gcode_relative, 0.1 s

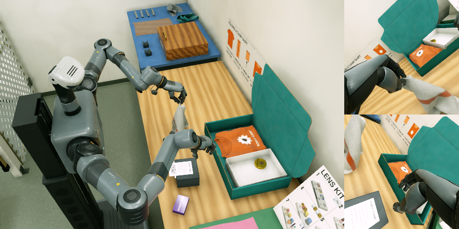R 555 -152 181, -1 0 -100, 88 48 0, 45, tips 17 16 124, 26 77 125, 6 78 125, -15 78 121. L 534 161 243, 15 -2 -99, -98 11 -15, 0, tips 18 -43 121, 25 -58 125, 6 -58 124, -13 -53 121. Base. Camera 296 -936 1214, 13 71 -69, 97 -23 -6

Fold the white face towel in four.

T1 G91 G1 X0.0 Y0.0 Z0.0 A0.0 B0.0 C0.0 S45.4
T2 G91 G1 X2.2 Y6.0 Z16.4 A0.0 B-1.0 C-0.7 S0.4
